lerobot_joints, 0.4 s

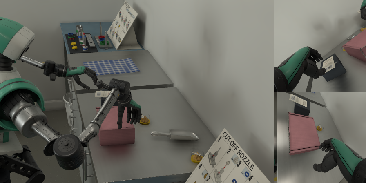R joints 50 71 -23 115 84 -84 5, 467 -285 1001, -12 -3 -99, 85 51 -12, 60, tips 15 9 125, 21 85 125, 4 84 125, -13 85 121, -28 87 109. L joints 83 82 -86 139 2 -31 82, 496 137 998, 58 -30 -75, -67 35 -66, 30, tips 15 -24 124, 21 -69 125, 4 -69 126, -13 -70 122, -27 -72 109. Torso joints 220. Base. Camera -243 -1604 1851, 45 78 -43, 87 -49 4
{"right_j1.pos": 50.2, "right_j2.pos": 70.6, "right_j3.pos": -22.9, "right_j4.pos": 115.5, "right_j5.pos": 84.3, "right_j6.pos": -83.9, "right_j7.pos": 4.9, "right_grip.pos": 63, "right_thumb_x.pos": 14.6, "right_thumb_y.pos": 9.1, "right_thumb_z.pos": 124.6, "right_index_x.pos": 20.9, "right_index_y.pos": 84.6, "right_index_z.pos": 125.3, "right_middle_x.pos": 3.6, "right_middle_y.pos": 84.0, "right_middle_z.pos": 125.5, "right_ring_x.pos": -12.5, "right_ring_y.pos": 85.1, "right_ring_z.pos": 121.4, "right_little_x.pos": -27.8, "right_little_y.pos": 86.9, "right_little_z.pos": 109.3, "left_j1.pos": 82.6, "left_j2.pos": 81.7, "left_j3.pos": -86.4, "left_j4.pos": 139.2, "left_j5.pos": 1.7, "left_j6.pos": -30.7, "left_j7.pos": 82.4, "left_grip.pos": 31, "left_thumb_x.pos": 15.1, "left_thumb_y.pos": -24.5, "left_thumb_z.pos": 124.1, "left_index_x.pos": 21.1, "left_index_y.pos": -69.2, "left_index_z.pos": 125.0, "left_middle_x.pos": 4.0, "left_middle_y.pos": -69.2, "left_middle_z.pos": 125.6, "left_ring_x.pos": -12.6, "left_ring_y.pos": -69.7, "left_ring_z.pos": 121.9, "left_little_x.pos": -27.3, "left_little_y.pos": -72.1, "left_little_z.pos": 109.2, "t1.pos": 220.4, "forward.pos": 0.0, "left.pos": 0.0, "turn_left.pos": 0.0}

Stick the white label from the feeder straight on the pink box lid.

{"right_j1.pos": 50.2, "right_j2.pos": 70.6, "right_j3.pos": -22.9, "right_j4.pos": 115.5, "right_j5.pos": 84.2, "right_j6.pos": -83.9, "right_j7.pos": 5.0, "right_grip.pos": 62, "right_thumb_x.pos": 14.4, "right_thumb_y.pos": 9.2, "right_thumb_z.pos": 124.6, "right_index_x.pos": 20.8, "right_index_y.pos": 83.8, "right_index_z.pos": 125.4, "right_middle_x.pos": 3.5, "right_middle_y.pos": 83.7, "right_middle_z.pos": 125.7, "right_ring_x.pos": -12.5, "right_ring_y.pos": 84.8, "right_ring_z.pos": 121.2, "right_little_x.pos": -27.9, "right_little_y.pos": 86.5, "right_little_z.pos": 109.3, "left_j1.pos": 81.3, "left_j2.pos": 83.1, "left_j3.pos": -86.1, "left_j4.pos": 139.0, "left_j5.pos": -2.1, "left_j6.pos": -29.1, "left_j7.pos": 85.1, "left_grip.pos": 31, "left_thumb_x.pos": 15.3, "left_thumb_y.pos": -24.0, "left_thumb_z.pos": 124.1, "left_index_x.pos": 21.1, "left_index_y.pos": -69.4, "left_index_z.pos": 125.0, "left_middle_x.pos": 3.8, "left_middle_y.pos": -69.0, "left_middle_z.pos": 125.9, "left_ring_x.pos": -12.6, "left_ring_y.pos": -69.6, "left_ring_z.pos": 122.0, "left_little_x.pos": -27.4, "left_little_y.pos": -72.0, "left_little_z.pos": 109.2, "t1.pos": 220.4, "forward.pos": 0.1, "left.pos": 0.1, "turn_left.pos": 0.0}
